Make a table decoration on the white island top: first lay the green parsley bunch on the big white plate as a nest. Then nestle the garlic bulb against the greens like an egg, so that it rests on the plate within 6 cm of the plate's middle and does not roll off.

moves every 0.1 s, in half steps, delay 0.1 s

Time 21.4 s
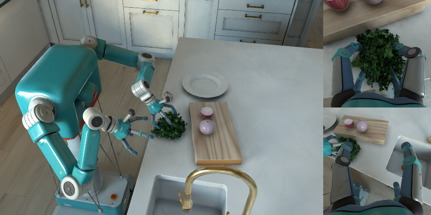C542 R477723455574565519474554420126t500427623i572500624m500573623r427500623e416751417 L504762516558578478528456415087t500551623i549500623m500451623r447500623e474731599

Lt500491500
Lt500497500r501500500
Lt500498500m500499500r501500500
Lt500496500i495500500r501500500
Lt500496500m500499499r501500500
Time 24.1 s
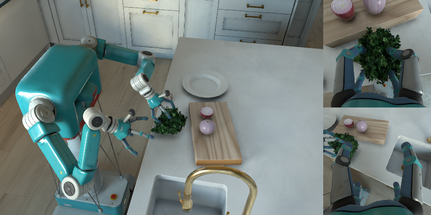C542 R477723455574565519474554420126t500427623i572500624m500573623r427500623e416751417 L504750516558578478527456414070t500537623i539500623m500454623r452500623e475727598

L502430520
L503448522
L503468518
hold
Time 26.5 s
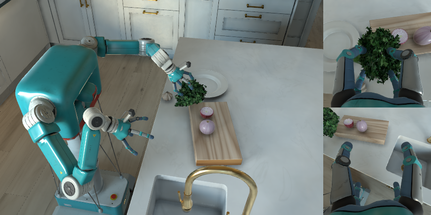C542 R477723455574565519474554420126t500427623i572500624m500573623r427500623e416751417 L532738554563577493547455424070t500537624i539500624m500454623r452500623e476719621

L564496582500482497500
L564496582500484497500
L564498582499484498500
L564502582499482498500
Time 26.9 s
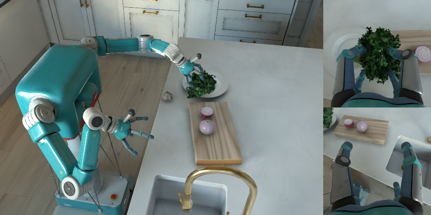C542 R477723455574565519474554420126t500427623i572500624m500573623r427500623e416751417 L547738572564577501556455430070t500537624i539500624m500454623r452500623e474718628

L566506581500484497500
L564514578502486499500
L557534565502490499500
L549548549499494498500
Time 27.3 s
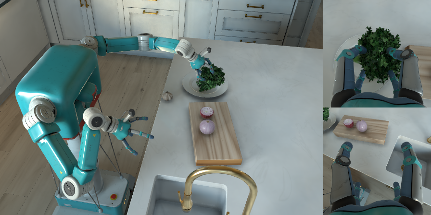C542 R477723455574565519473554420126t500427623i572500624m500573623r427500623e416751417 L561741589564576509563455437070t500537624i539500624m500454623r452500623e474717630

L532550532499496498500
L518542519
L507536507
L501528502
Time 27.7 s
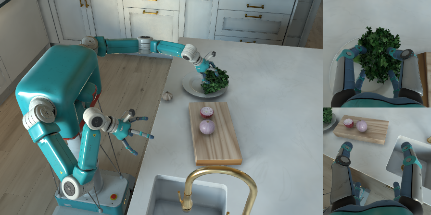C542 R477723455574565519473554420126t500427623i572500624m500573623r427500623e416751417 L568752596564576510564454439070t500537624i539500624m500454623r452500623e474721629

L497516500i497500499
hold
hold
hold
Lm500503500
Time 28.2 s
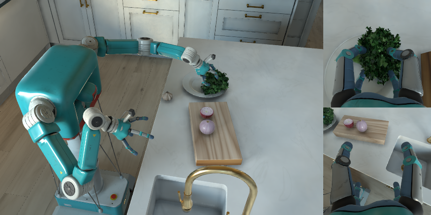C542 R477723455574565519473554420126t500427623i572500624m500573623r427500623e416751417 L568755595564576510564454439070t500537624i540500623m500454623r453500623e473723629

hold
Lt500501501i499500501m500500501r499500501
Lt500515503i512500503m500490502r489500502
Lt500528501i527500501m500478500r478500501
Lt500529499i530500499m500477499r477500500
Li524500497m500482498r482500498
Lt500512497i512500497r492500498
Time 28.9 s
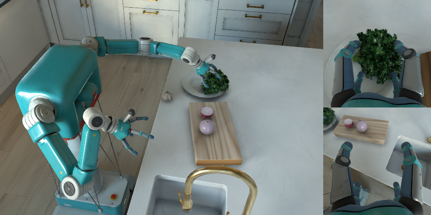C542 R477723455574565519473554420126t500427623i572500624m500573623r427500623e416751417 L568755595564576510564454439112t500561626i562500626m500436625r435500625e473723629

Lm500497499r498500499
Lt500503499i500500499
hold
hold
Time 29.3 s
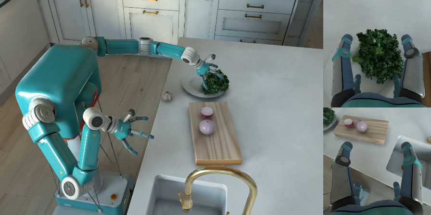C542 R477723455574565519473554420126t500427623i572500624m500573623r427500623e416751417 L568755595564576510564454439126t500573623i573500623m500427623r427500623e473723629

hold
hold
L489478498
L479456498
L471438496
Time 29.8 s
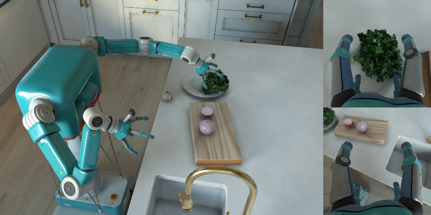C542 R477723455574565519473554420126t500427623i572500624m500573623r427500623e416751417 L567753595564576510564454439126t500573623i572500623m500427623r427500623e473722630

L466432497
L461422493501502502500
L452418490501504502500t500495500i495500500m500505500r505500500
L428440484500514503500t500488500i487500500m500512500r512500500e486484536
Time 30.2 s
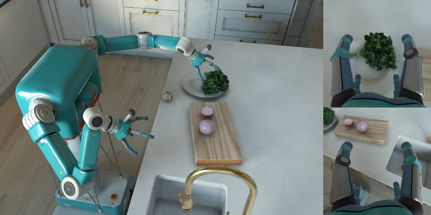C542 R477723455574565519473554420126t500427623i572500624m500573623r427500623e416751417 L559737594564576510564454438126t500573623i572500623m500427623r427500623e472716634

L408470476500526507500t500488500i487500500m500512500r512500500e479504546
L403500473501534509500t500490500i488500500m500511500r511500500
L406518470501536509500t500493500i488500500m500511500r511500500
L406528470500536510500t500495500i488500500m500512500r511500500
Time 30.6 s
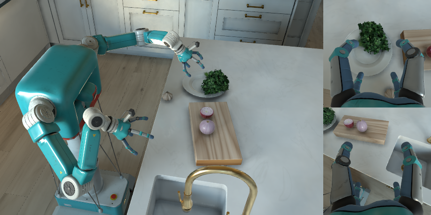C542 R477723455574565519474554420126t500427623i572500624m500573623r427500623e416751417 L540733589562579498552457426105t500559623i558500623m500441623r441500623e468715643

L406530470500536510500t500495500i495500500m500511500r511500500
L403534470501534509500t500495500i495500500m500504500r504500500
L403538470500530507500t500493500i497500500m500504500r504500500
L410544472501520504500t500501500
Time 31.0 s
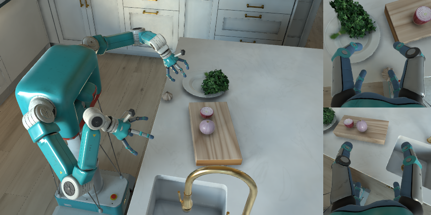C542 R477723455574565519474554420126t500427623i572500624m500573623r427500623e416751417 L519740582554582483534460415088t500553623i549500623m500451623r451500623e462719652

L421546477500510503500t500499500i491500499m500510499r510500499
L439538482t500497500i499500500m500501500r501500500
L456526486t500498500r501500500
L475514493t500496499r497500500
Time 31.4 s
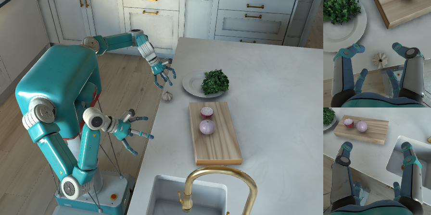C542 R477723455574565519474554420126t500427623i572500624m500573623r427500623e416751417 L505749578552583479528461413081t500551623i544500623m500457623r457500623e459724655

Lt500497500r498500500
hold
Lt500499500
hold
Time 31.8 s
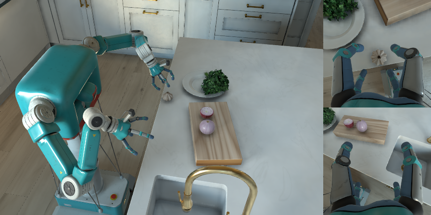C542 R477723455574565519474554420126t500427623i572500624m500573623r427500623e416751417 L502751577551583479529461413079t500547623i546500623m500454623r454500623e459725655

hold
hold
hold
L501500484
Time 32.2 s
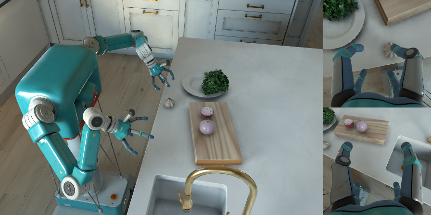C542 R477723455574565519474554420126t500427623i572500624m500573623r427500623e416751417 L502751577551583479529461413080t500547623i546500623m500454623r454500623e459725655

L504502468
L510506454
L511506449
L510504454502500499500
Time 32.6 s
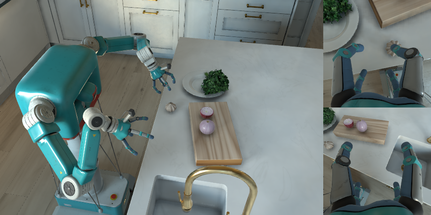C542 R477723455574565519473554420126t500427623i572500624m500573623r427500623e416751417 L504752569551583479529461413080t500547623i546500623m500454623r454500623e462727650

L505502465
L502500482
L499500496
hold
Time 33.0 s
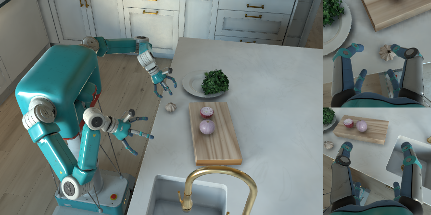C542 R477723455574565519473554420126t500427623i572500624m500573623r427500623e416751417 L505753563552583480529461412080t500547623i546500623m500454623r454500623e467728642

hold
L503498483
L506500467
L513506452
L515516448498498501500
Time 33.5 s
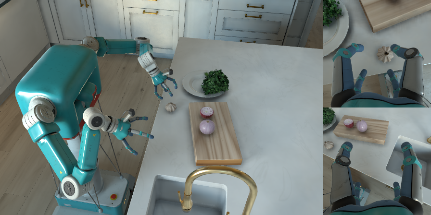C542 R477723455574565519473554420126t500427623i572500624m500573623r427500623e416751417 L506753559552583480528461412080t500547623i546500623m500454623r454500623e468729639

L513530462
L509544484500500500500
L505546497
L504538499
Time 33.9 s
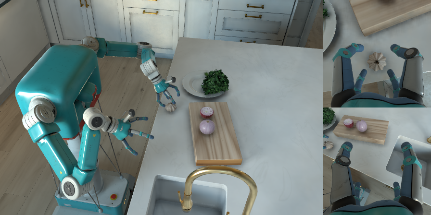C542 R477723455574565519473554420126t500427623i572500624m500573623r427500623e416751417 L509760551551584480529461413080t500547623i546500623m500454623r454500623e470732631

L503530498
L502524499t500496500i496500500m500504500r504500500
L500514500t500488500i488500500m500512500r512500500
L500504500t500488500i488500500
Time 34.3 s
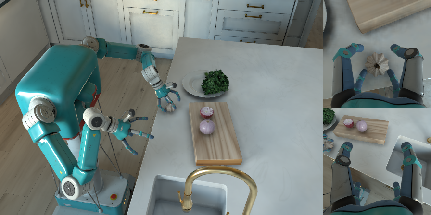C542 R477723455574565519473554420126t500427623i572500624m500573623r427500623e416751417 L510767551551584480529461413079t500547623i546500623m500454623r454500623e469736631

L500500500t500488500i488500500m500512500r512500500
L498500501t500488500i488500500m500499500r499500500
Lt500488500i488500500
L498498501t500494500i494500500m500503499r502500499
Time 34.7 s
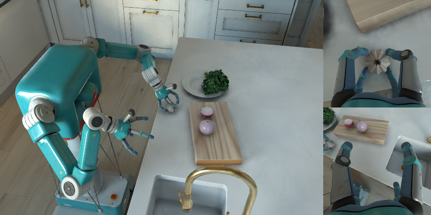C542 R477723455574565519474554420126t500427623i572500624m500573623r427500623e416751417 L510769551551584480529461413054t500532623i533500623m500464624r464500624e469737632

L497500500t500498499i495500498m500512498r512500498
Lt500496497i492500496m500519496r519500496
L498502501t500491496i486500494m500521495r521500495
Li487500495m500518495r517500495
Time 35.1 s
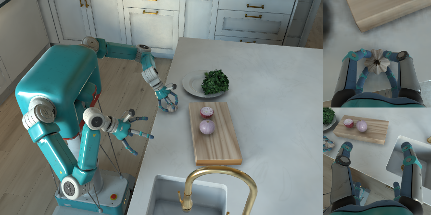C542 R477723455574565519474554420126t500427623i572500624m500573623r427500623e416751417 L510770551551583480529461413046t500526623i526500622m500466623r467500623e469737632

L500500500
Lr517501495
Li488501496r517501495
Li488501496m501518495r517501495
Li488501496m501518495r517501495
Li488501496m501518495r517501495
L498496501i488502496m501518495r517502495
L502478506i488502496m501518495r517502495
L506456513i488502496m501518495r517502495
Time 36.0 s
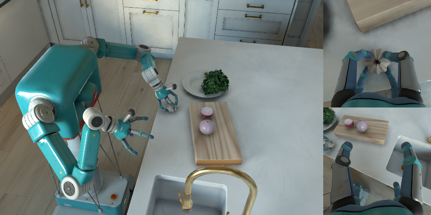C542 R477723455574565519474554420126t500427623i572500624m500573623r427500623e416751417 L510770551551583480529461413045t500525622i525500622m500467623r468500623e469737632

L515432526499500498500t500492497i488502496m501518494r517502495
L526424541i488502496m501518494r517502495
L541440562499500496500i489503495m502518494r517503494
L552466581499498496500i489503495m502518494r517503494
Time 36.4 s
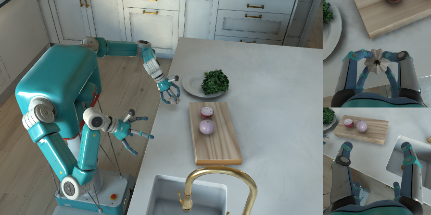C542 R477723455574565519474554420126t500427623i572500624m500573623r427500623e416751417 L514758556552583479529461413045t500525622i525500622m500467623r467500623e469730635

L557484592498498494500i489503495m502518494r517503494
L561494594498498494500i489503496m502518494r517503495
L560496593498498494500i489503496m502518494r517503495
L560496593498498494500i489503496m502518494r517503495
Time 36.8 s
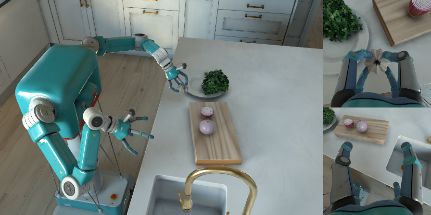C542 R477723455574565519474554420126t500427623i572500624m500573623r427500623e416751417 L526753575555581479528459414045t500525622i525500622m500467623r468500623e464726648

L560500593498500494500i489503496m502518494r517503495
L558502591498500494500i489503496m502518495r517503495
L554512584499498496500i489504496m502518495r517504495
L548522576i489504496m502517495r517504495
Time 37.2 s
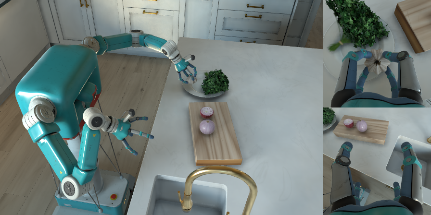C542 R477723455574565519474554420126t500427623i572500624m500573623r427500623e416751417 L540754595558578478527456414045t500525622i525500622m500467623r468500623e458725656

L536528558i488504496m502518494r517504494
L523524540499500498500i488504496m502517494r517504494
L511512519i488504496m502517495r517504495
L502502506i488504496m502517495r517504495
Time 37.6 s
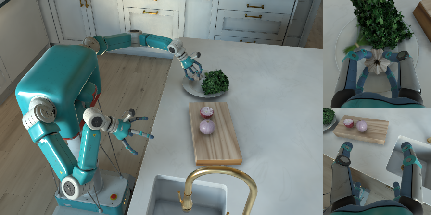C542 R477723455574565519474554420126t500427623i572500624m500573623r427500623e416751417 L548759607559578478527456415045t500525622i525500622m500467623r468500623e456726658

Li488504496m503517495r517504495
Li488504496m503517495r517504495
Li488504495m503517494r517504494
Li488504495m503517494r517504494
L499506498i488505495m503517494r517505494
L502522499500502500500t500491497i488505496m503517495r517505495
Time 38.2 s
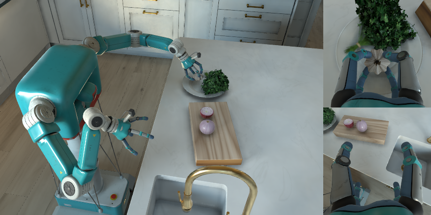C542 R477723455574565519474554420126t500427623i572500624m500573623r427500623e416751417 L549761608559577478527455415045t500525622i525500622m500467623r468500623e456726658

L505532497500504500500i488505496m503516495r517505495
L507526495i488505496m503516495r516505495
L508516497502502499500i488505495m503516494r516505494
L509506496i488505495m503516494r516505494
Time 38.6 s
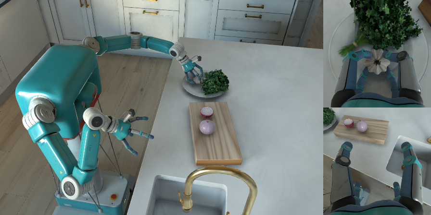C542 R477723455574565519473554420126t500427623i572500624m500573623r427500623e416751417 L550766608559577477526455414045t500525622i525500622m500467623r468500623e457729657

L511502495i488505495m503516495r516505494
L513500494t500491496i488505495m503516495r516505495
L511498495i488505495m503516495r516505495
Li488505495m503516495r516505495
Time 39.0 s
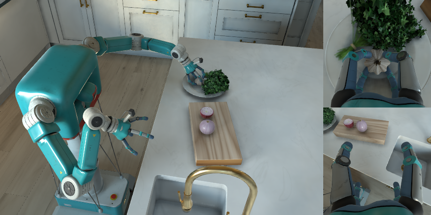C542 R477723455574565519474554420126t500427623i572500624m500573623r427500623e416751417 L553768607559577477525456414045t500525622i525500622m500467623r467500622e458730654

Li488505495m503516495r516505495
L498498501i488505495m503516495r516505495
Li488505495m503516495r516505495
Li488505495m503516495r516505495
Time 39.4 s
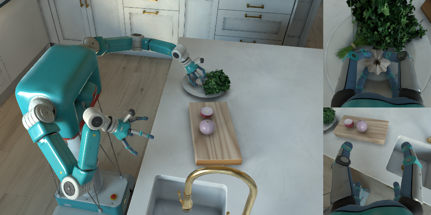C542 R477723455574565519474554420126t500427623i572500624m500573623r427500623e416751417 L554768606559577477525456414044t500525622i525500622m500467623r467500622e459730653

Li488505495m503516495r516505495
Lt500493498i490503497m503513497r513503497
L498496501t500497499i496502499m501505499r505502499
L498494501t500501500i501500500m500499500r499500500
L496492501t500502500i502500500m500498500r498500500
L494488502t500503500i503500500m500497500r497500500
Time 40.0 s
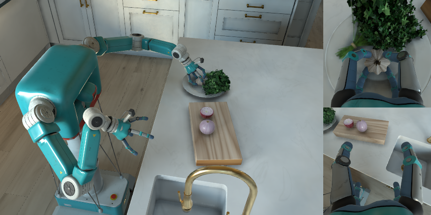C542 R477723455574565519474554420126t500427623i572500624m500573623r427500623e416751417 L554768607559577477525456414046t500526622i526500622m500466623r466500623e459730653

L494486502t500504500i504500500m500496500r496500500
L494486502t500514500i514500500m500489500r489500500
L491482504i514500501m500491500r492500500
L485478506t500511501m500496500r496500500
